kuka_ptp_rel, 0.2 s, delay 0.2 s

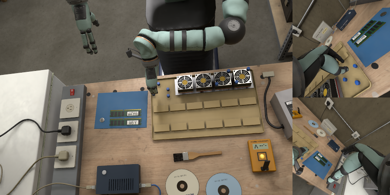R joints 121 86 -70 114 -118 108 -158, 446 -235 1245, 0 0 -100, 100 0 0, 81, tips 13 -10 103, 18 89 104, 3 90 105. L joints 86 12 -68 87 81 -121 132, 491 -103 945, -1 1 -100, -100 -9 1, 8, tips 13 -25 104, 13 -54 106, 5 -36 62. Torso joints 238. Camera 932 75 1900, -38 -20 -90, -3 98 -20

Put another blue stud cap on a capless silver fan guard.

R: PTP_REL {A1 -0.08, A2 0.20, A3 0.03, A4 0.05, A5 0.09, A6 -0.10, A7 -0.07}
L: PTP_REL {A1 -0.09, A2 -0.41, A3 -0.15, A4 -0.59, A5 -0.44, A6 0.38, A7 -0.26}
L: GRIP(7.8)
